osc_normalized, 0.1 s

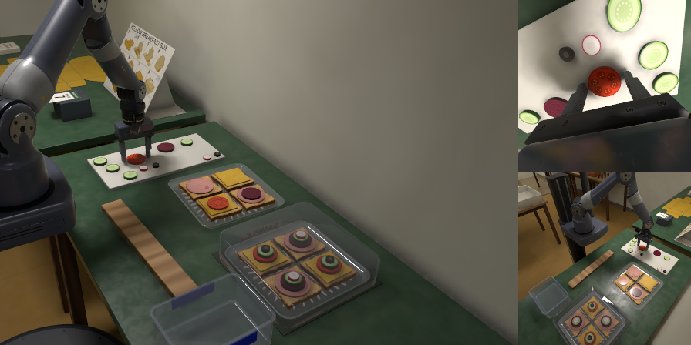R 445 273 830, -1 0 -100, -100 3 1, 70. Base. Camera -27 -1044 1599, 51 69 -51, 83 -56 6

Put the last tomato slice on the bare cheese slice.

[0.001, 0.002, -0.003, 0.000, 0.000, 0.000, -0.27, 0.000, 0.000, 0.000]
